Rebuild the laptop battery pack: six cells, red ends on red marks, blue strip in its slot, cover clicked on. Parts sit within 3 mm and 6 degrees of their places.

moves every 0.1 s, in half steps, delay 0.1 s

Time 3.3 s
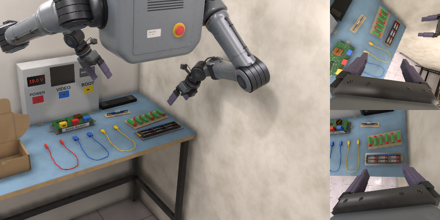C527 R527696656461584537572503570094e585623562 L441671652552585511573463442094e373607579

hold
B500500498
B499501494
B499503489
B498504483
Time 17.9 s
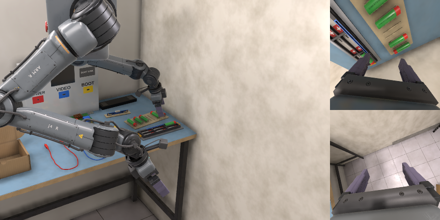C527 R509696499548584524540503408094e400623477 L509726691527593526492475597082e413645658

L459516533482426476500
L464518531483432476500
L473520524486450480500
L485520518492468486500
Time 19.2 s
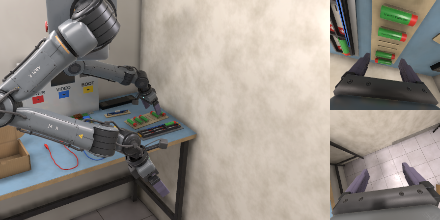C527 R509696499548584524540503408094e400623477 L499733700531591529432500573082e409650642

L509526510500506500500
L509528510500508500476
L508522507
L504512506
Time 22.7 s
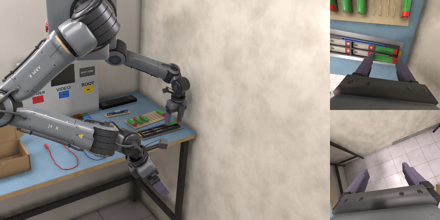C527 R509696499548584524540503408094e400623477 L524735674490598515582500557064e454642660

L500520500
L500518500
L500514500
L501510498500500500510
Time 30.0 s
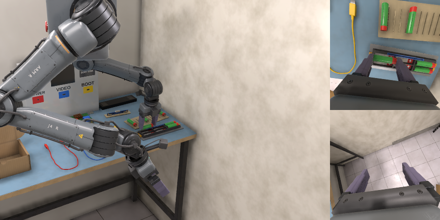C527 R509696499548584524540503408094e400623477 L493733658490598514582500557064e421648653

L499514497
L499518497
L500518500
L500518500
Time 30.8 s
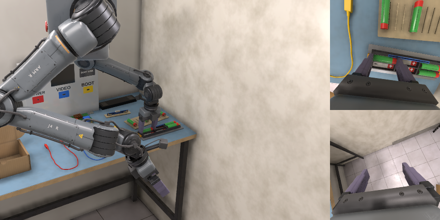C527 R509696499548584524540503408094e400623477 L493739658490598515582500557064e422647656

L498504499
hold
hold
L500500500
hold
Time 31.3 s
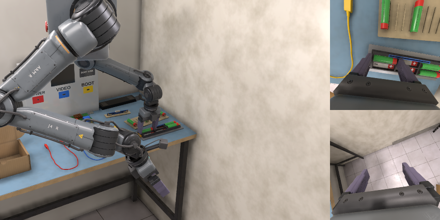C527 R509696499548584524540503408094e400623477 L492739658490598515582500557072e422647657

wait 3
L500490500
L499478502501502498510
L493466508502514490500
L487460516505530483500
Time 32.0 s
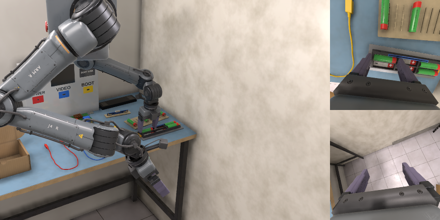C527 R509696499548584524540503408094e400623477 L492737658491598515583499556072e421647656

L475464525509550478500e428438586
L470470527511564477500e428412603
L462478526515574482500e457398610
L459484533520580493500e489400601
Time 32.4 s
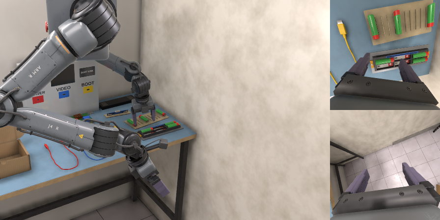C527 R509696499548584524540503408094e400623477 L488729663512597520596483524082e407634673

L454492536522580504500e505416575
L450502534523578511500e509434553
L453512533523576513500e508454535
L455518532523570513500
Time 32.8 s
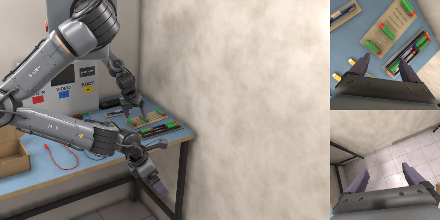C527 R509696499548584524540503408094e400623477 L478727670524594524592486462082e406615691

L468520526518554509500
L483522517510536506500
L494516509
L501510503500504500500
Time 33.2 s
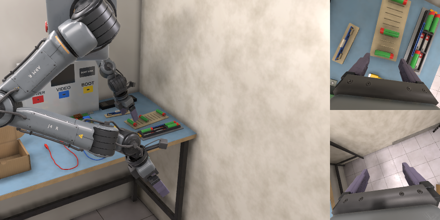C527 R509696499548584524540503408094e400623477 L470731675528593525569499427082e407611694

L501506503
hold
L500500500
hold
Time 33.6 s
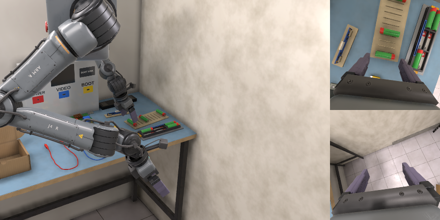C527 R509696499548584524540503408094e400623477 L470733676528593525567499426082e407612694

hold
L504508501502502501500
L505518504
L509526506500502500500
L510528506500504500476
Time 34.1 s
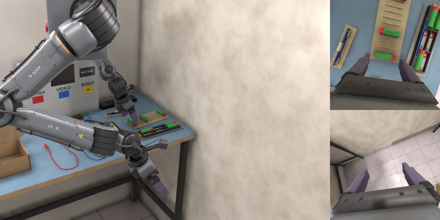C527 R509696499548584524540503408094e400623477 L471736677528593525566500425082e407613693

L506522507
L503514503
hold
hold
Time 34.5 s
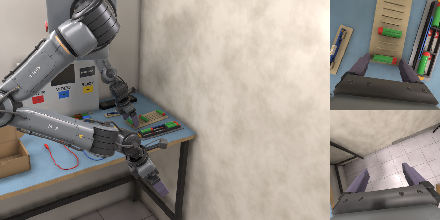C527 R509696499548584524540503408094e400623477 L472740678528593525565500424076e408617691

hold
hold
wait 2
L500488500500500500490
L501474498498498499500
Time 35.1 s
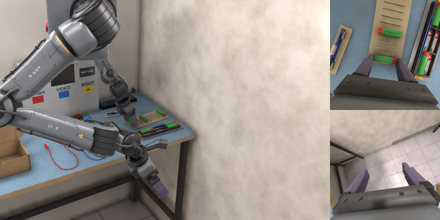C527 R509696499548584524540503408094e400623477 L472740678528593525565500424064e409617691

L507460492496486499500
L518452481493472497500
L531456469486450492500
L544468459479432488500
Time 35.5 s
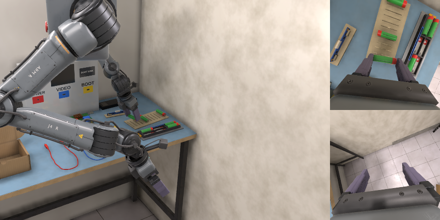C527 R509696499548584524540503408094e400623477 L475730675527593525576496436064e408613693

L551480451475424486500
L552488449474420485500
L549498451475418492500
L544508453478418502500
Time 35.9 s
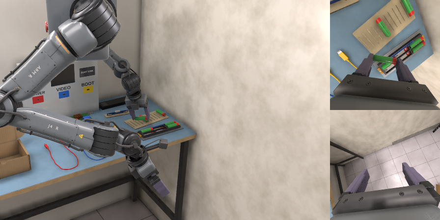C527 R509696499548584524540503408094e400623477 L486726665522595522597479491064e407622686

L539514460484426513500
L531518465489434523500
L522520470492448525500
L514522475495464519500
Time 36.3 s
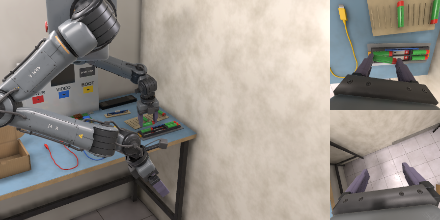C527 R509696499548584524540503408094e400623477 L494730656500599517589492545064e413644660

L507518488497478512500
L501514496
hold
hold
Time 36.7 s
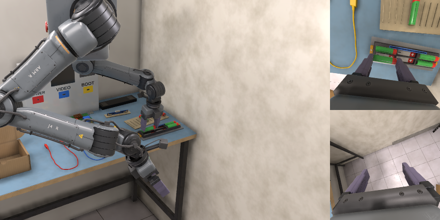C527 R509696499548584524540503408094e400623477 L496734653490598515582500557064e421650648

hold
hold
L500500500
L500500500499500502500
hold
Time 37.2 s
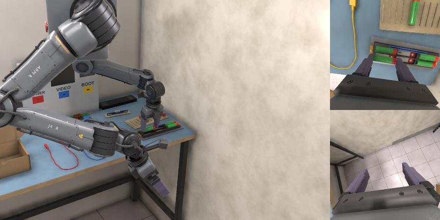C527 R509696499548584524540503408094e400623477 L495734654490598515582500557064e421650649

hold
L500506500
L500514500
L502518501
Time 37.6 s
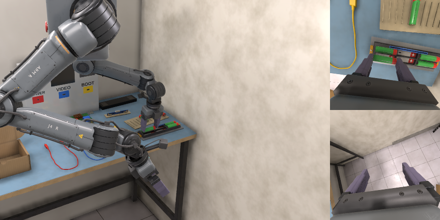C527 R509696499548584524540503408094e400623477 L496735653490598514582500557064e421650648

L502518501
L500518500
L500518500
L500514500
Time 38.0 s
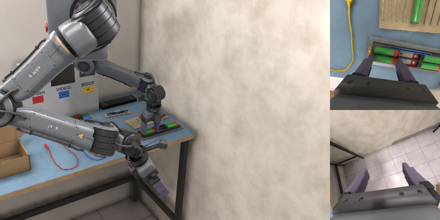C527 R509696499548584524540503408094e400623477 L496738654490598514582500557064e423650651

L500512500500500500510
L500506500501500498508
L500504500
L500502500
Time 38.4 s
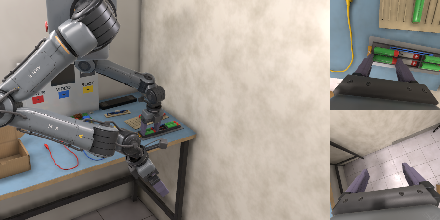C527 R509696499548584524540503408094e400623477 L496739654490598514582500557065e424649652

hold
hold
hold
hold
L500490500
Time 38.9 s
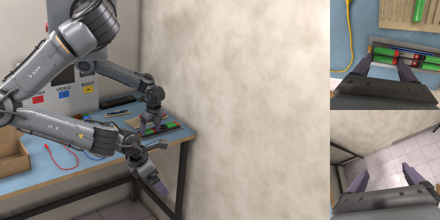C527 R509696499548584524540503408094e400623477 L496739654490598514582500557072e423649652

L499478502501496498510
L498468510500486489500
L497462518501476477500
L491466533503458465500
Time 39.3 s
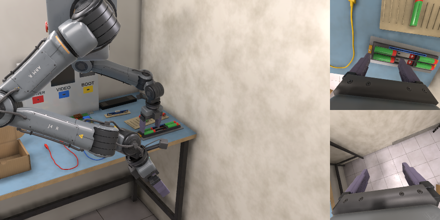C527 R509696499548584524540503408094e400623477 L496734655495599514578495563082e420649651

L490472543502444456500
L486478546500436455500
L484482552497428458500
L483488555492424465500
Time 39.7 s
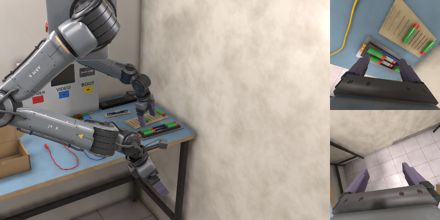C527 R509696499548584524540503408094e400623477 L493728664519596519539475589082e402642658

L477494558489422472500
L477500558487420478500
L476508557485422479500
L477514553483426476500
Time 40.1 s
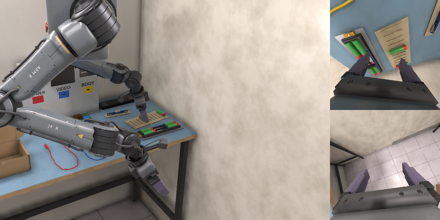C527 R509696499548584524540503408094e400623477 L488727677525594525476481595082e392641648

L478518550483434476500
L487520538488450480500
L496518526492468486500
L500514515496484494500
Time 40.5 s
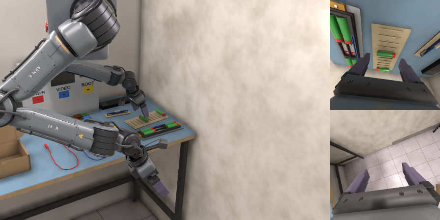C527 R509696499548584524540503408094e400623477 L484731687529592527435498576082e394645635

L502510507
hold
hold
hold
hold
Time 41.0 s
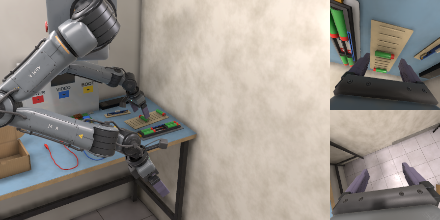C527 R509696499548584524540503408094e400623477 L484733688529592527432500573082e395646634

hold
L503508503501502498500
L507518505503504499500
L510526508502506501500
L512528509500506500476
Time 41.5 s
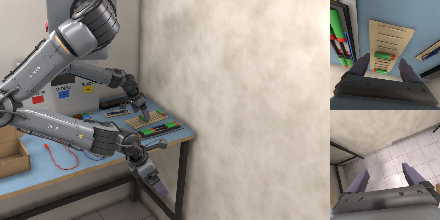C527 R509696499548584524540503408094e400623477 L485735689530591527434500575082e396647635

L508522507
L504514501
hold
L502500501
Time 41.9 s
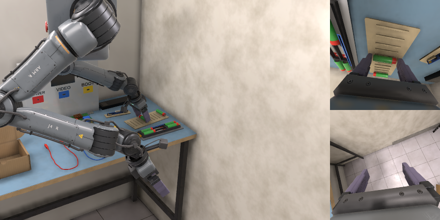C527 R509696499548584524540503408094e400623477 L487740690531591526435500576065e400648637

hold
hold
hold
L500490500500500500490
L501476498502502501500
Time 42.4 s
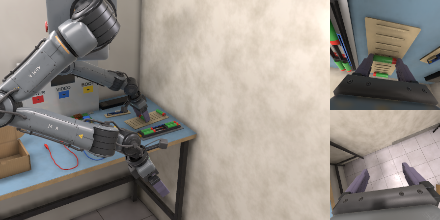C527 R509696499548584524540503408094e400623477 L487740690531591526435500576064e400648637

L505462493502512505500
L511454489506524511500
L521458480512542518500
L531466471517560522500
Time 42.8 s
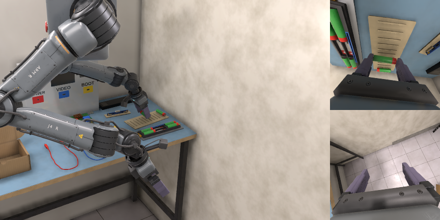C527 R509696499548584524540503408094e400623477 L488732689529592526443495582064e397646639

L537476465521572523500
L540484464521578523500
L539492461516578526500
L537500461512578528500
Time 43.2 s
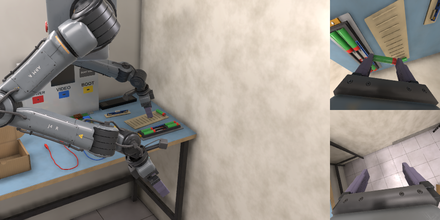C527 R509696499548584524540503408094e400623477 L496726681526593526493475597064e399643653

L534508462508576535500
L531512465504572540500
L526516465497566546500
L521518469494556547500
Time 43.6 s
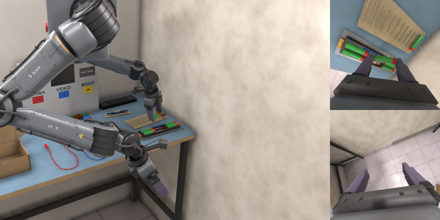C527 R509696499548584524540503408094e400623477 L503728673514597519554476581064e413644661

L516518476496542537500
L510520485498526527500
L503518493499512514500
L501510498
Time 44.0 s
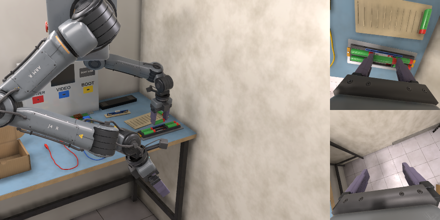C527 R509696499548584524540503408094e400623477 L507732669492598515581498558064e433648657

L498506499
hold
hold
hold
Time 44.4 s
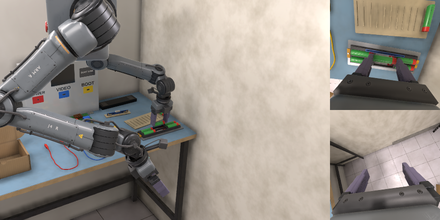C527 R509696499548584524540503408094e400623477 L507734668490598515582500557064e435648657

hold
L500504500
L500510500
L502514501
L499516502500500500510
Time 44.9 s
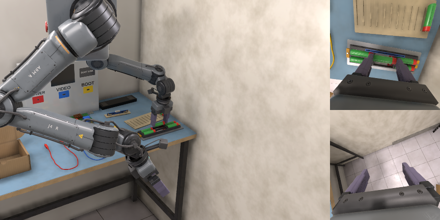C527 R509696499548584524540503408094e400623477 L507735668490598515582499557064e435647657

L500512500500500500508
L500508500
hold
hold
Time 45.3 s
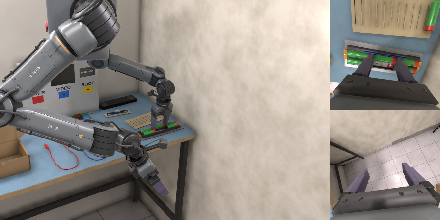C527 R509696499548584524540503408094e400623477 L507737668490598515582500557064e436647658

hold
hold
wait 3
L500490500500502500500
L501476503501506498510
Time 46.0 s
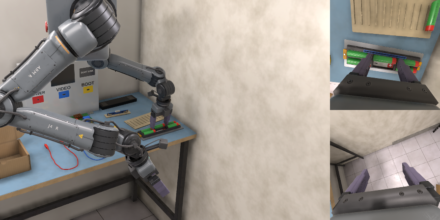C527 R509696499548584524540503408094e400623477 L507738668490598515582500557072e436647658

L500466515504516491500
L501460530507532481500
L502464550511552477500
L503474559514568475500
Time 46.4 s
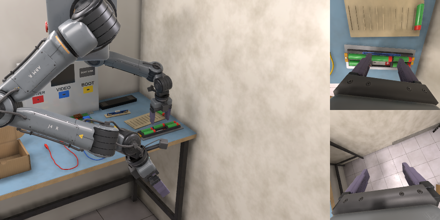C527 R509696499548584524540503408094e400623477 L507731671500598519589491545080e429644664

L501482565518578481500
L498490570523582492500
L497498574525582503500
L496504576527580513500
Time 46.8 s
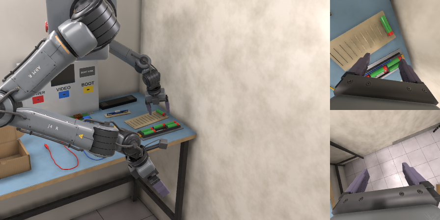C527 R509696499548584524540503408094e400623477 L507726685525594525597478488082e421627686

L495514573527578513500
L495520569526574510500
L496522554520558508500
L503522537514538503500
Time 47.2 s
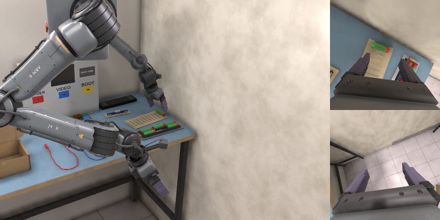C527 R509696499548584524540503408094e400623477 L506729701532591527574494433082e423618693

L503518519506520500500
L502512505
hold
hold
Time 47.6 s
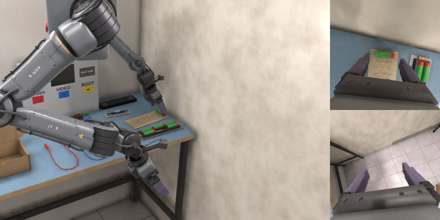C527 R509696499548584524540503408094e400623477 L506733707535590526560500420082e425618693

hold
hold
hold
L503510503500494500500
L506520507502490501500
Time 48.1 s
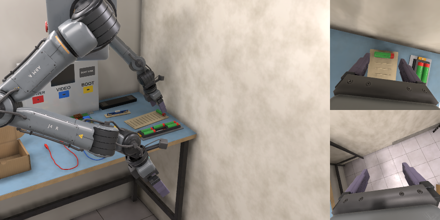C527 R509696499548584524540503408094e400623477 L506733707535590526561500421082e425618693

L510526506502490501500
L510528508500494500476
L506522507
L502512505
